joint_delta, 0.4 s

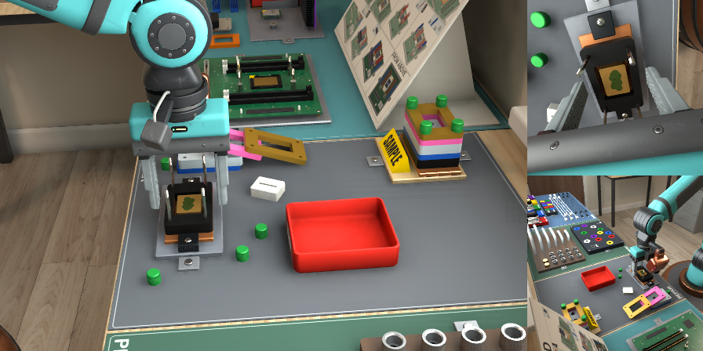R joints -30 -2 121 0 62 -84, 513 267 40, 0 0 -100, -91 -42 0, 72. Camera 851 -328 506, -31 78 -55, 94 35 -3

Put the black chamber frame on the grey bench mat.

R500505508500487500500
